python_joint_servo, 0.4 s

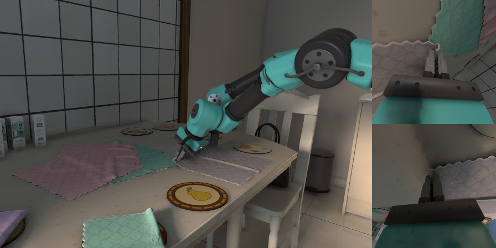R joints 3 68 54 -24 56 -66, 826 -304 33, 6 0 -100, -97 24 -5, 4. L joints -20 78 59 -47 23 132, 871 -80 33, 50 -17 -85, 83 -18 53, 4. Camera 496 779 340, 38 -90 -20, -92 -39 3
right.servo_j([0.048, 1.187, 0.950, -0.420, 0.969, -1.149])
right.gripper.move(0.004)
left.servo_j([-0.342, 1.361, 1.031, -0.824, 0.403, 2.302])
left.gripper.move(0.004)

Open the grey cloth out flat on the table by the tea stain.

right.servo_j([0.056, 1.278, 0.764, -0.399, 1.052, -1.199])
right.gripper.move(0.001)
left.servo_j([-0.342, 1.453, 0.825, -0.669, 0.476, 2.129])
left.gripper.move(0.006)
